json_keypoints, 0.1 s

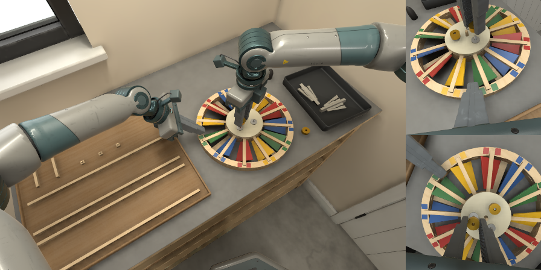R 612 -85 949, 0 0 -100, 56 -83 0, 23. L 639 43 904, -3 -62 -79, -100 5 0, 0. Base. Camera 248 128 1549, 50 -12 -86, -28 -96 -3
{"right": {"points": [612.2, -84.8, 1069.2, 600.3, -67.2, 949.2, 624.6, -102.8, 949.3]}, "left": {"points": [642.6, 117.1, 998.1, 629.4, 43.3, 903.8, 649.4, 42.4, 903.9]}, "base": [0.0, 0.0, 0.000]}

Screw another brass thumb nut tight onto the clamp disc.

{"right": {"points": [613.4, -84.4, 1053.3, 608.0, -76.4, 933.2, 619.2, -93.0, 933.3]}, "left": {"points": [642.4, 116.9, 995.0, 628.8, 43.8, 900.3, 648.8, 42.8, 900.3]}}
